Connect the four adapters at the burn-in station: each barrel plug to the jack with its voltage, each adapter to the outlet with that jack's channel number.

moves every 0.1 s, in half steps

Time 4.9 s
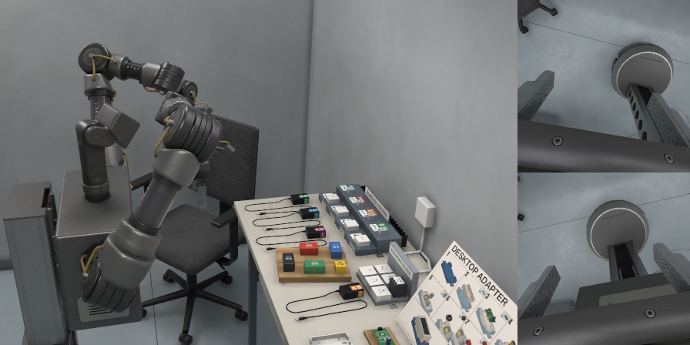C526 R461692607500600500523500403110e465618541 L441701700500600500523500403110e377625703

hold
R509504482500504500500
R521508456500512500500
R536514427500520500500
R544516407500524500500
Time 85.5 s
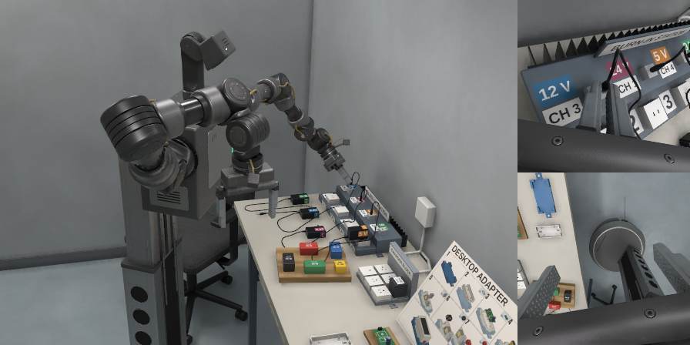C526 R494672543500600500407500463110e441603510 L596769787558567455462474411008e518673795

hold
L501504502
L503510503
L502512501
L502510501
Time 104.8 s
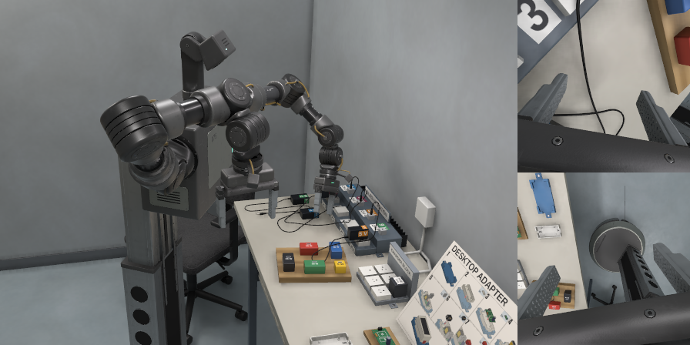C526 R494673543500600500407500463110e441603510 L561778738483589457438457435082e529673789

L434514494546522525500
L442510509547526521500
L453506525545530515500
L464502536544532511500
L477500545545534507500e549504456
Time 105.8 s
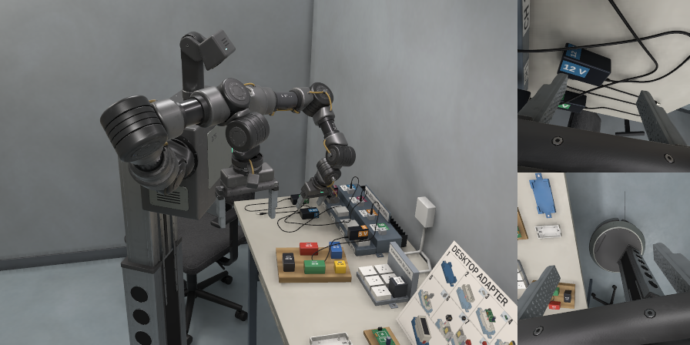C526 R494673543500600500407500463110e441603510 L551777755475587542409494459082e554675767

L519504543528528495500e538502447
L511520528518518497500e525512460
L505520513508508498500e511516479
L503510503504504499500
hold
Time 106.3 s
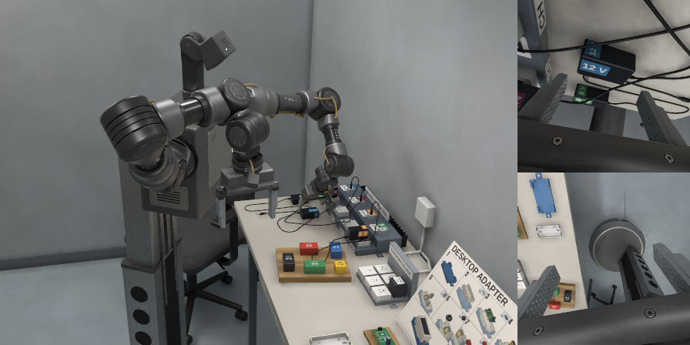C526 R494672543500600500407500463110e441603510 L554780760483582554405500469082e560676759

L498500501
hold
hold
L500504500500508500492
L501510502500514500500
L501514502500514500500
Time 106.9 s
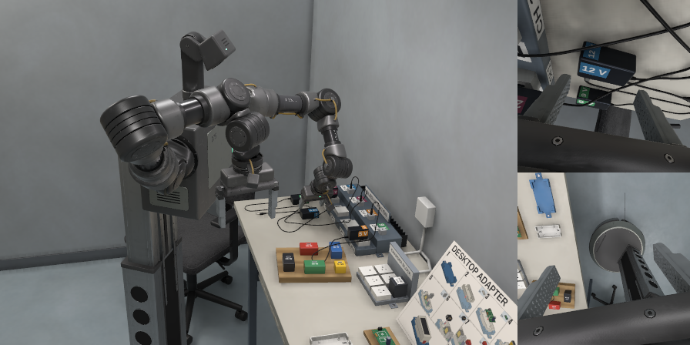C526 R494672543500600500407500463110e441603510 L554781761486582556403500475074e560677758

L499516502500510500500
L501520502500506500500
L499526502
L501530502
L501530502
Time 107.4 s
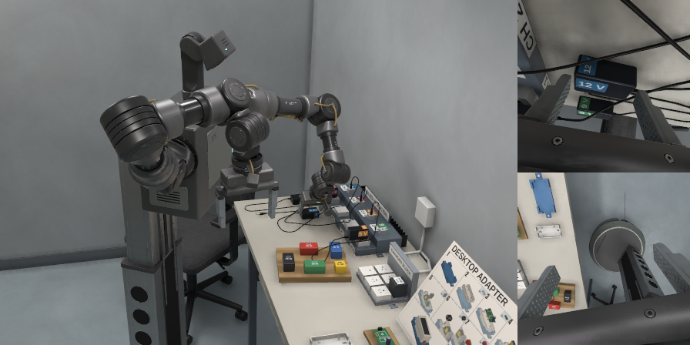C526 R494672543500600500407500463110e441603510 L554787761488582556402500479074e560681757

L499528502
L499522502
L499514502
L500506500
L500502500
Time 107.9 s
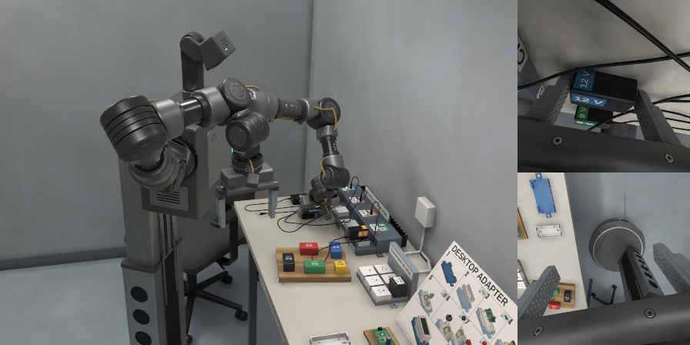C526 R494672543500600500407500463110e441603510 L553791762488582556402500478074e560684755

hold
L500500500498500501460
L500500500498500501460
L500500500500500500460
L500500500500500500490
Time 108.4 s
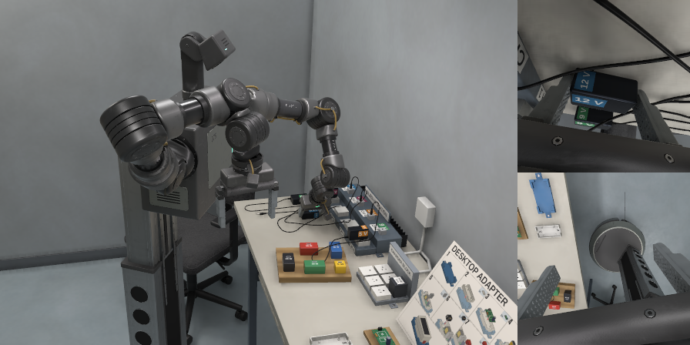C526 R494672543500600500407500463110e441603510 L553792762488582556402500479069e559684756

L500500500500500500490
L500500500500500500490
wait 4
L499468498491500498500
L502434493480500495500
L505408488469500493500
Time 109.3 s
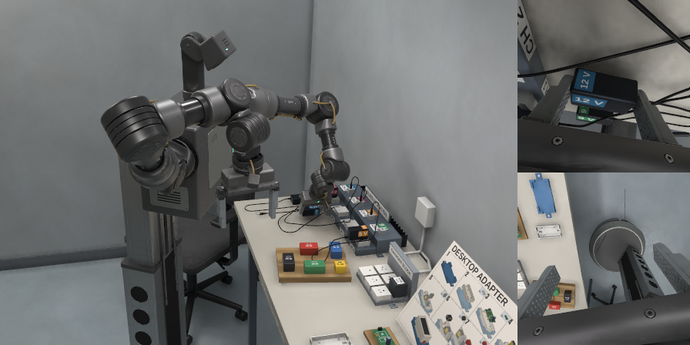C526 R494673543500600500407500463110e441603510 L554785761489586550402500479069e557678762

L508404483463500493500
L516410475459500492500e417428596
L523422467459500492500
L527434462459500492500
L529442461459500492500
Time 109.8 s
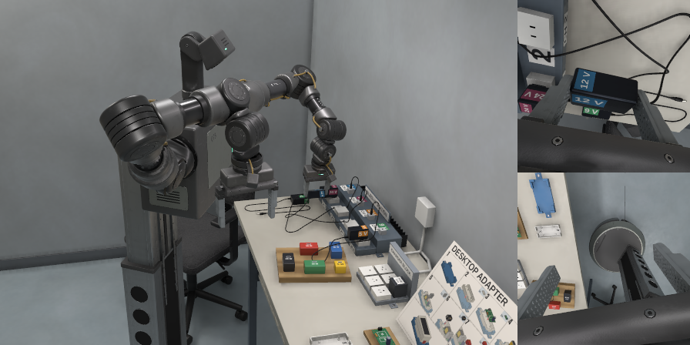C526 R494672543500600500407500463110e441603510 L558764754495598519402499479069e537663785

L531448461458500490500
L530456463460500490500
L532464463461500492500
L534474462459500492500
L538486463459500492500
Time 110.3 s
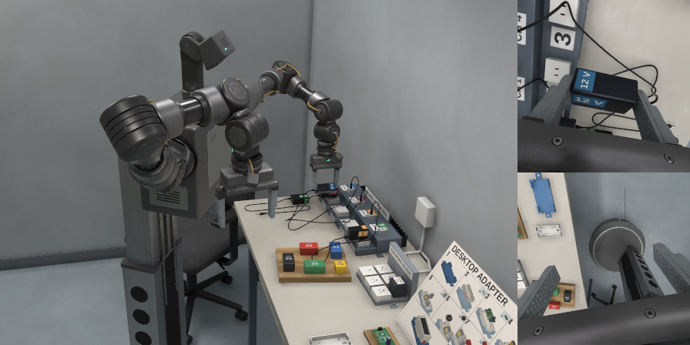C526 R494672543500600500407500463110e441603510 L566754745503599484402499479069e523662794

L537496466459498492500
L539506465458498490500
L539516467458498490500
L540522469460500490500
L540526469461500492500
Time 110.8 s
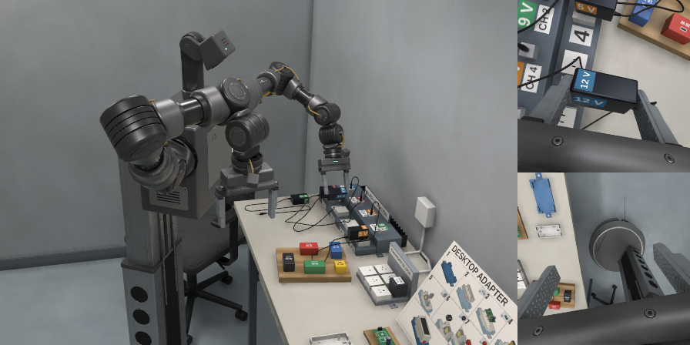C526 R494672543500600500407500463110e441603510 L576756736510586450402499479069e520664795

L540528469459500492500
L540530471459500492500
L531536477463498491500
L520542482467498492500
L510548489474498494500
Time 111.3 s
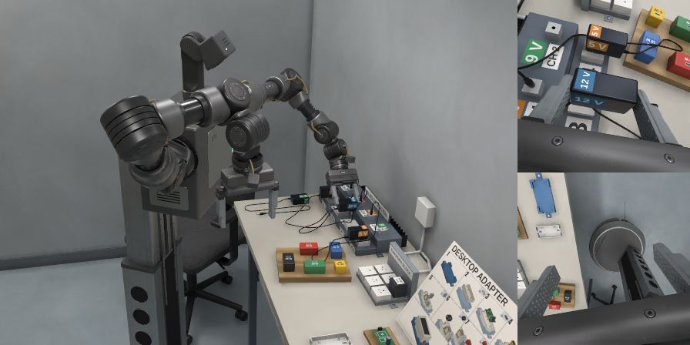C526 R494673543500600500407500463110e441603510 L585764730515564425402500479069e529669790

L502544493481500497500
L499530496489500499500
L497512497496500499500
L498502499
hold
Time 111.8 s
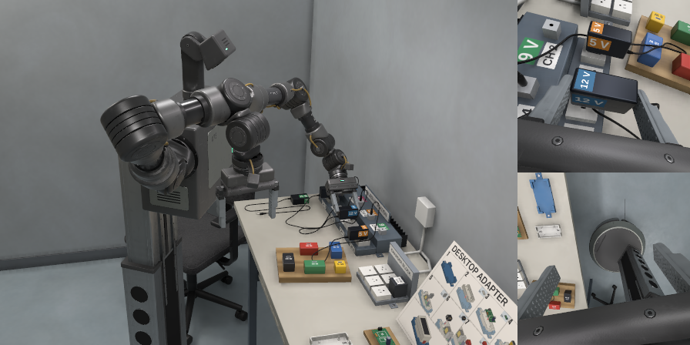C526 R494672543500600500407500463110e441603510 L585770729517557419402500480069e532676787

hold
hold
L502496491498500501500
L503492481
L505492472
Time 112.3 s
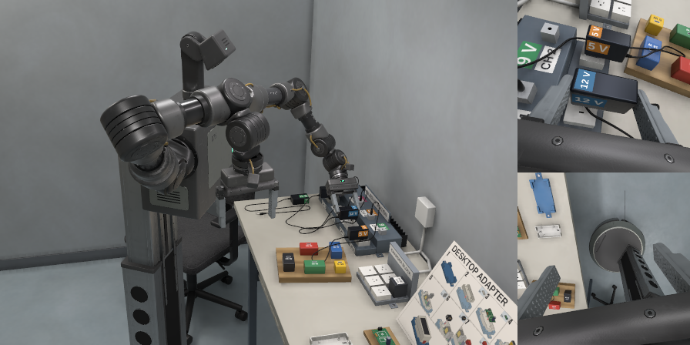C526 R494672543500600500407500463110e441603510 L585769726516556419402499480069e533676786

L507498471
L505510480
L500516492
L496514509
L496506524
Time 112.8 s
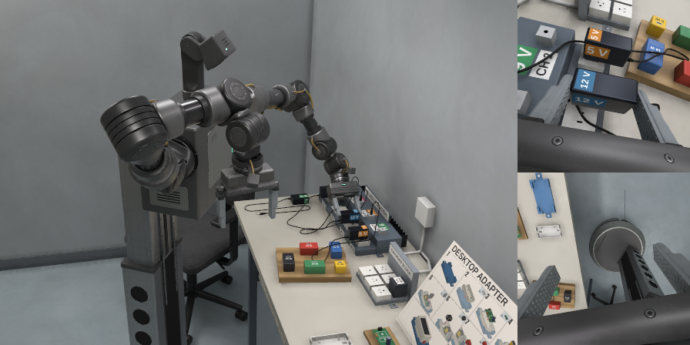C526 R494673543500600500407500463110e441603510 L586771724516556419402499480069e535677785

L493502537
L490500542
L489498544
L490498540
L493500531
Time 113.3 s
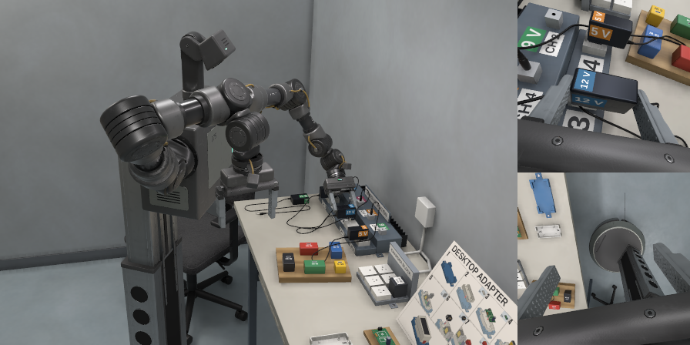C526 R494672543500600500407500463110e441603510 L584771734516556419402499480069e531677787

L498500515
L502498493
L506496476
L507492469
L505492472
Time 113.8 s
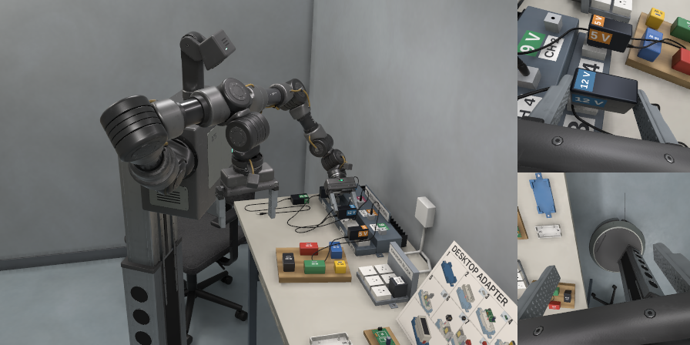C526 R494673543500600500407500463110e441603510 L585770731516556419402499480069e532677787

L503494481
L501496487
hold
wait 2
L502502499
L503506497
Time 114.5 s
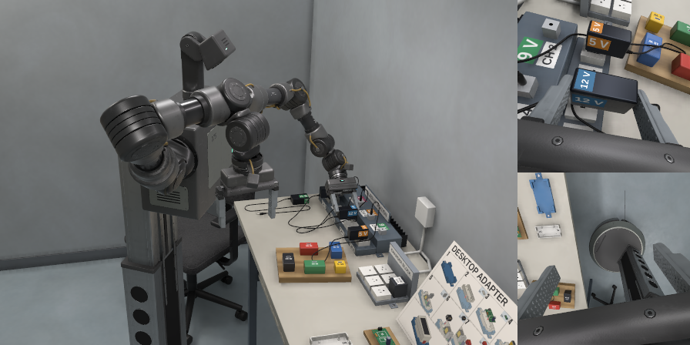C526 R494672543500600500407500463110e441603510 L585770729516556419402499480069e532676787

L501508498
L500508500
L500508500
L500510500
hold
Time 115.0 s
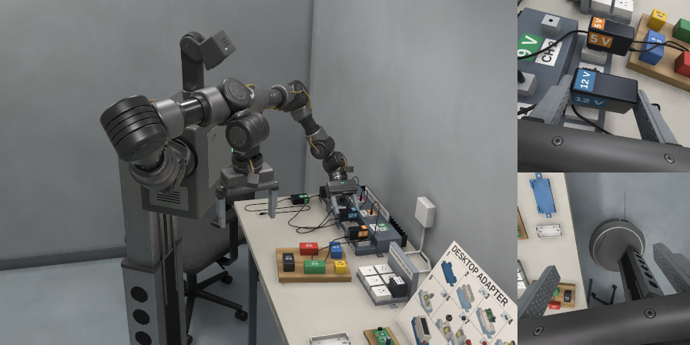C526 R494672543500600500407500463110e441603510 L585772729516556419402499479069e533678786

hold
L499502498
hold
hold
L501508498501500502500
L501516498501500504500
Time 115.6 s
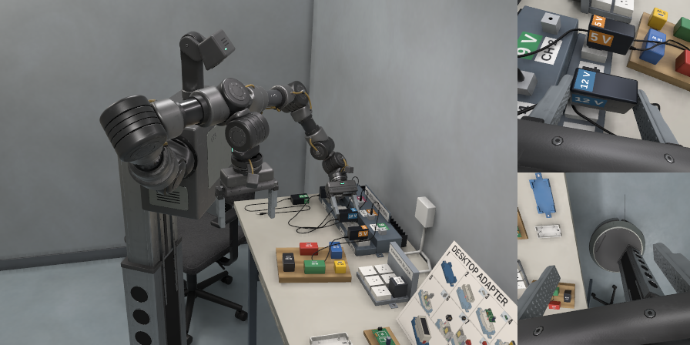C526 R494672543500600500407500463110e441603509 L585773729516556419402499479069e533678785

L501520498
L501526498503500503500
L501526498
L501532498
L501538498503500505500
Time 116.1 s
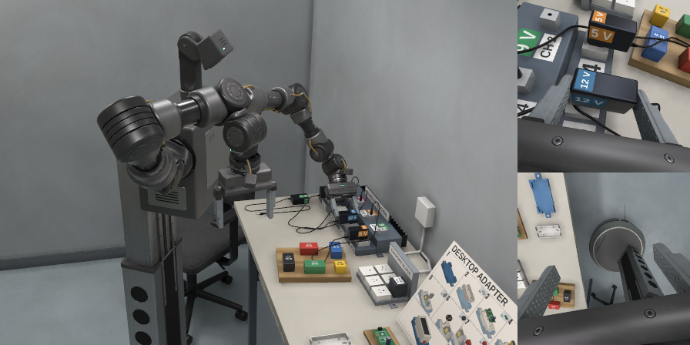C526 R493672543500600500407500463110e441603509 L585775729517556419402500479069e534680784

L503542497504500509500
hold
L503536497
L502522499502500506500
L500508500499500502500
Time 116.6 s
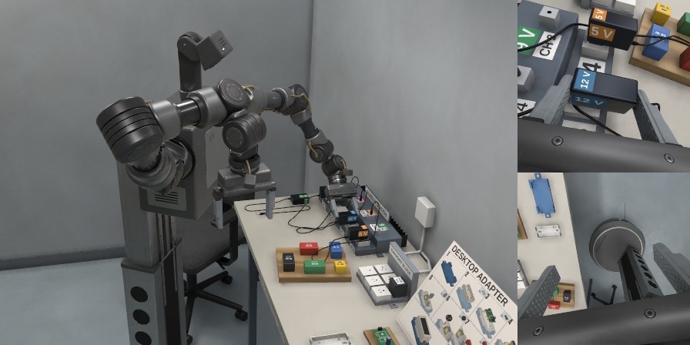C526 R493673543500600500407500463110e441603509 L585775729517556419402500479069e534681784

L500502500
L501498498499500502500
L501496498
hold
hold
L500500500500500500500
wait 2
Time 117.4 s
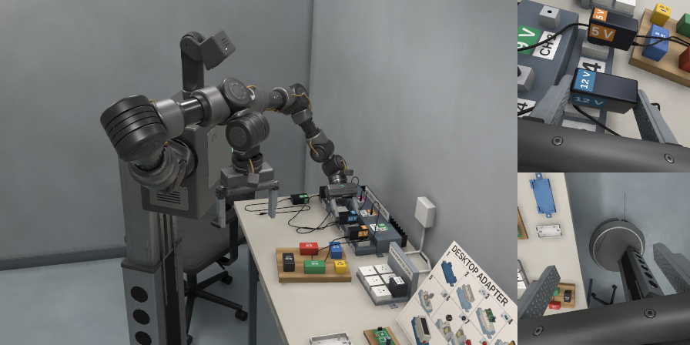C526 R494672543500600500407500463110e441603510 L585775729517556419402499479069e534680785

hold
L500500500500500500513
hold
L500498500
L498498501498500501500
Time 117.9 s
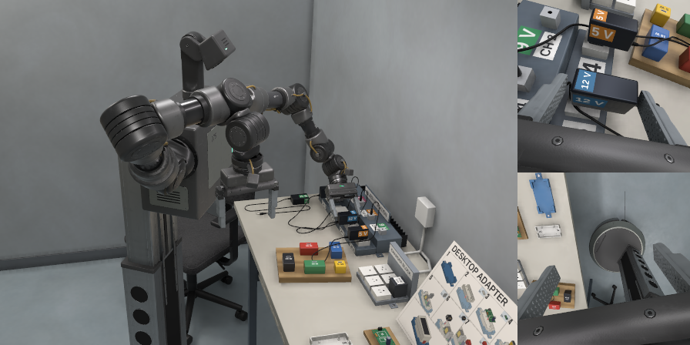C526 R494672543500600500407500463110e441603510 L585775729517556419402499479082e534680785

hold
hold
hold
L500502500
hold
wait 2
